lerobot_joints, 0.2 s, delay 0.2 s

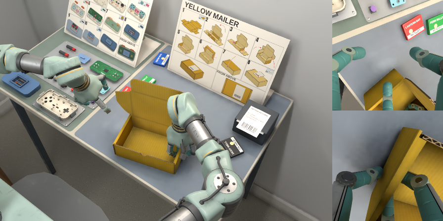R joints 85 22 -88 81 -130 110 105, 561 -105 21, -2 0 -100, -13 99 0, 8, tips 0 -16 146, 6 5 146, -10 7 146. L joints 96 44 -89 118 -141 108 50, 526 205 125, 39 4 -92, 90 19 39, 78, tips 0 47 146, 41 -24 147, -41 -24 147. Torso joints 292. Base. Camera 24 -425 1015, 52 36 -78, 57 -82 0
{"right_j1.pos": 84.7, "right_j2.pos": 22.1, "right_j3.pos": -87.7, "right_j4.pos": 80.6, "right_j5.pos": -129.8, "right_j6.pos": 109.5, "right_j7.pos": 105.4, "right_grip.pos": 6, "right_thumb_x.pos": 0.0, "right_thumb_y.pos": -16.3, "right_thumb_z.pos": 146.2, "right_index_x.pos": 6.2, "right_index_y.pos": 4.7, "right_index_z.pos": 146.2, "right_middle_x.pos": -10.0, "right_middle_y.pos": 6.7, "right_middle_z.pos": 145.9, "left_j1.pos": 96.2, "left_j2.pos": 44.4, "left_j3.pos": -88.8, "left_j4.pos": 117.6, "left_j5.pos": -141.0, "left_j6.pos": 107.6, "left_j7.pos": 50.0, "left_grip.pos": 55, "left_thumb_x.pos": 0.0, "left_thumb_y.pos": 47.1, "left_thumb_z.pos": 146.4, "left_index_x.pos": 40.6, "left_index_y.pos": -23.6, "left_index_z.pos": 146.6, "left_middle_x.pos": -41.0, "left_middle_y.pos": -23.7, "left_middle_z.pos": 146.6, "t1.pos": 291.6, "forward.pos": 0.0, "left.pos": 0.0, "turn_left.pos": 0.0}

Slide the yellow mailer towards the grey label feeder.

{"right_j1.pos": 85.3, "right_j2.pos": 19.4, "right_j3.pos": -87.9, "right_j4.pos": 68.0, "right_j5.pos": -128.5, "right_j6.pos": 108.3, "right_j7.pos": 100.0, "right_grip.pos": 24, "right_thumb_x.pos": 0.0, "right_thumb_y.pos": 15.7, "right_thumb_z.pos": 124.2, "right_index_x.pos": -26.4, "right_index_y.pos": -15.8, "right_index_z.pos": 113.0, "right_middle_x.pos": 24.0, "right_middle_y.pos": -14.3, "right_middle_z.pos": 112.9, "left_j1.pos": 96.4, "left_j2.pos": 46.0, "left_j3.pos": -90.5, "left_j4.pos": 117.2, "left_j5.pos": -143.8, "left_j6.pos": 104.7, "left_j7.pos": 45.5, "left_grip.pos": 55, "left_thumb_x.pos": 0.0, "left_thumb_y.pos": 47.3, "left_thumb_z.pos": 146.4, "left_index_x.pos": 40.9, "left_index_y.pos": -23.9, "left_index_z.pos": 146.7, "left_middle_x.pos": -41.4, "left_middle_y.pos": -23.8, "left_middle_z.pos": 146.7, "t1.pos": 291.6, "forward.pos": 0.0, "left.pos": 0.0, "turn_left.pos": 0.0}
